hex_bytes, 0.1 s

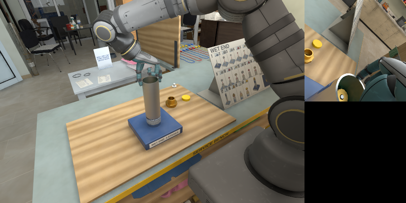R -25 252 506, 0 100 0, 96 0 26, 37, tips 12 5 104, 13 73 105, 6 37 53. Base. Camera 1273, -4 56 83, 100 7 0

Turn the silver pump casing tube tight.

7FE80680480380063985C8037F4800800800800800800800800800800
